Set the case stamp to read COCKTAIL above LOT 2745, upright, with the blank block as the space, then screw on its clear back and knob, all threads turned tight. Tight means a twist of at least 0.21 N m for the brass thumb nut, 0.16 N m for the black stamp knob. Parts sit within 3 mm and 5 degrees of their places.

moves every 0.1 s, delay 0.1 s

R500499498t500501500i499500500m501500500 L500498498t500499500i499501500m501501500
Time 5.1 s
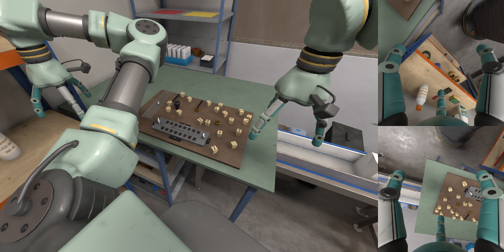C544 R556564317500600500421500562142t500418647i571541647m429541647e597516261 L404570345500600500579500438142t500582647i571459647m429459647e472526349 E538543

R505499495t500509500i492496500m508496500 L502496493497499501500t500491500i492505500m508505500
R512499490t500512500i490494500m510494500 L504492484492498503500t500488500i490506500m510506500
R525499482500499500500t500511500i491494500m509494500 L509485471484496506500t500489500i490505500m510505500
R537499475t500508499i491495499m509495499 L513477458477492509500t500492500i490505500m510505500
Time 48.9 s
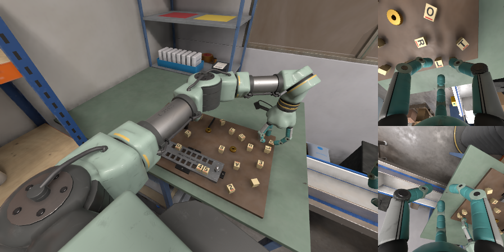C544 R609586282500600500418500557038t500473647i523514647m477514647e630532215 L583611350500600499518501598038t500527647i524486646m476487647e512553337 E538543

L518507507
L506508504
hold
hold
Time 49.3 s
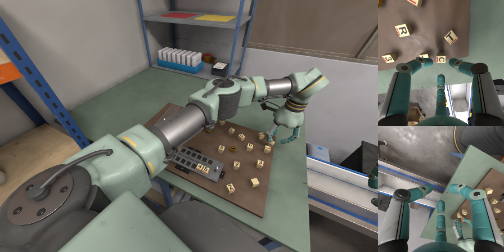C544 R609586282500600500418500557038t500473647i523514647m477514647e630532215 L587613351500600500515500599038t500527647i524486646m476487647e518554332 E538543

hold
L498499499500500500500
hold
hold
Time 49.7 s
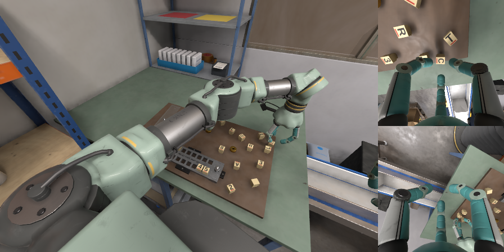C544 R609586282500600500418500557038t500473647i523514647m477514647e630532215 L587613351500600500515500599038t500527647i524486646m476487647e518554331 E538543

hold
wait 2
L496498499
L495498499
hold
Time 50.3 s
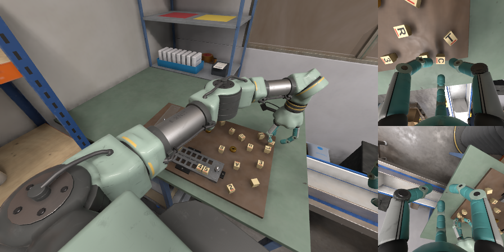C544 R609586282500600500418500557038t500473647i523514647m477514647e630532215 L587613351500600500515500599038t500527647i524486646m476487647e518554332 E538543

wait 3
L498499499
hold
hold
L498502499t500498499i499501499m502501499
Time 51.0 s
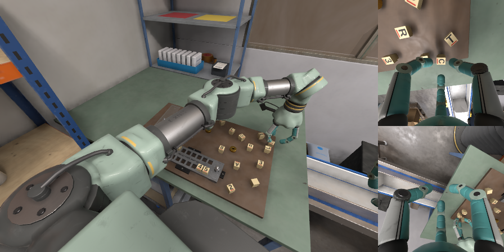C544 R609586282500600500418500557038t500473647i523514647m477514647e630532215 L586613351500600500515500599038t500527647i524486646m477487647e518554332 E538543

L499506498500501500500t500496499i496502499m505503498
L499512498t500499500i499500500m502501500
L498516499t500498499i497502499m504502499
L497517499t500498501i499501501m501500501
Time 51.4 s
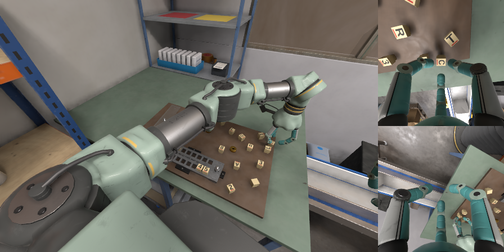C544 R609586282500600500418500557038t500473647i523514647m477514647e630532215 L587618351500600500516500599031t500524646i521488646m480489646e518556332 E538543

L497514499t500496501i498502501m503502501
L497509499i498501501m503502501
Lt500495500i496502500m504502500
Lt500494500i496502500m505503500
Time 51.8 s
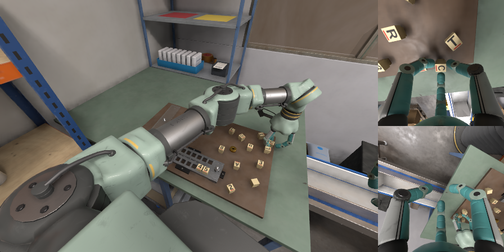C544 R609586282500600500418500557038t500473647i523514647m477514647e630532215 L587621351500600500516500599025t500520647i519489647m483490647e518559331 E538543

Lt500499500i499500500m505503500
Lm505503500
Li500501499m505503499
Lm503502499
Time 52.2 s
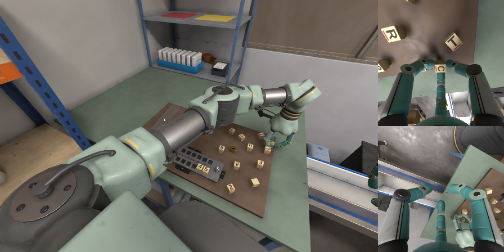C544 R609586282500600500418500557038t500473647i523514647m477514647e630532215 L587621351500600500516500599021t500520647i519489647m489494647e518559331 E538543

Lt500494498i495504498m504502498
hold
hold
hold
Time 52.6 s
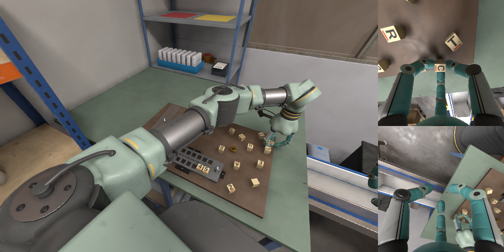C544 R609586282500600500418500557038t500473647i523514647m477514647e630532215 L587621351500600500516500599019t500518647i518489647m489494646e518559331 E538543

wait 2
L498489499
L498479499
L498471499
L496471499
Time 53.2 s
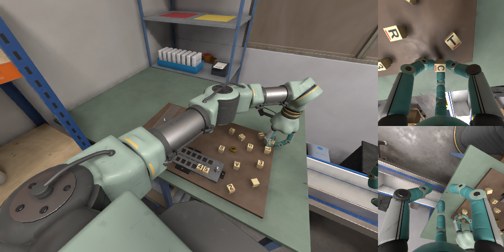C544 R609586282500600500418500557038t500473647i523514647m477514647e630532215 L587617351500600500516500599019t500518647i518489647m489494646e518556332 E538543

L487479499500499500500
L474489498
L456496496500498500500
L441498495499497500500
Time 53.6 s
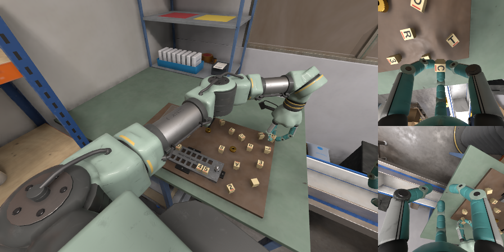C544 R609586282500600500418500557038t500473647i523514647m477514647e630532215 L580611351500600501515499599019t500518647i518489647m489494646e509553339 E538543

Re500501502 L428499494499496500500e432510537
L421499493499495500500e426511533
L417499492500495501500e423509527
L416499492500495501500e425508520
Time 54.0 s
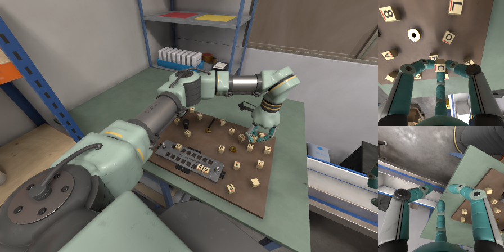C544 R609586282500600500418500557038t500473647i523514647m477514647e630532214 L555611349500600501509499600019t500518647i518489647m489494646e484556351 E538543

L415499492500495501500e425507514
L416499492499495501500e424505508
L415501492499495502500
L416499492499495501500
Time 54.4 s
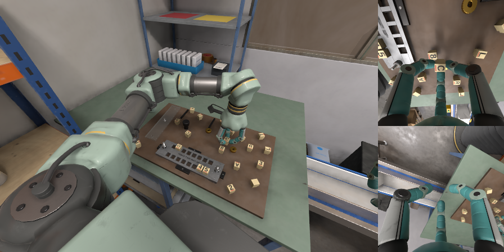C544 R609587282500600500418500557038t500473647i523514647m477514647e630532215 L530612346500600501504499600019t500518647i518489647m489494646e457558355 E538543

L420500492499496501500
L425499492500496501500
L439499493500497501500
L454499495500497501500
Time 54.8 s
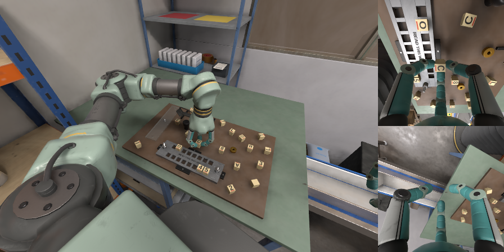C544 R610587282500600500418500557038t500473647i523514647m477514647e631532215 L501612344499600501498499600019t500518647i518489647m489494646e431558350 E538543

L473505497
L488512498
L496515498
L499514499m501502499
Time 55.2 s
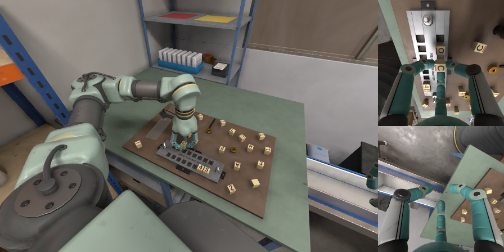C544 R610587282500600500418500557038t500473647i523514647m477514647e631532215 L494616343498600501497499600019t500518647i518489647m489494646e425560348 E538543

L500508499
L500504499
hold
hold
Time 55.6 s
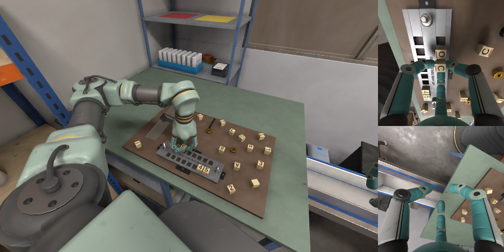C544 R610587282500600500418500557038t500473647i523514647m477514647e631532215 L494618343498600501497499600019t500518647i518489647m489494647e424561348 E538543

hold
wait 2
L501498498
L502498498
hold
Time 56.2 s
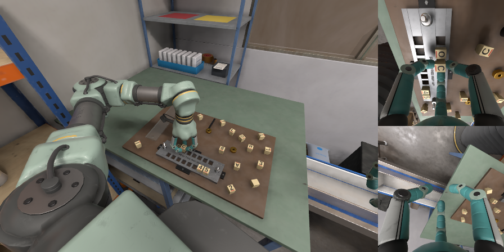C544 R610587282500600500418500557038t500473647i523514647m477514647e631532215 L494618343498600501497499600019t500518647i518489647m489494647e425561348 E538543

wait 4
L500499499
hold
hold
L499499499500501500500
L499499500500502500500
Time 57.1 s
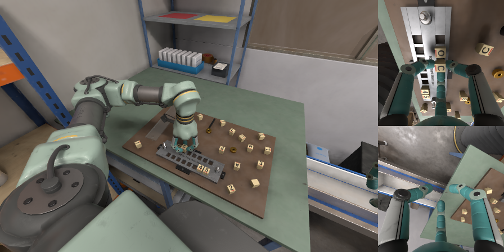C544 R610587282500600500418500557038t500473647i523514647m477514647e631532215 L494618343498600501498499600019t500518647i518489647m489494647e425561348 E538543

hold
L499500499
L499501499
L499503499
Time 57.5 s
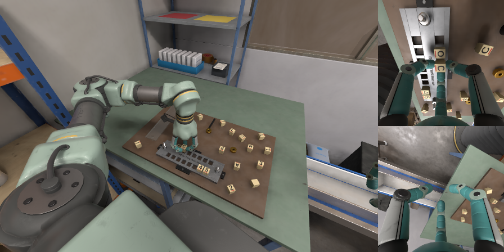C544 R610587282500600500418500557038t500473647i523514647m477514647e631532215 L494619344498600501499499600019t500518647i518489647m489494647e425561348 E538543

L500504499
L500505499
hold
hold
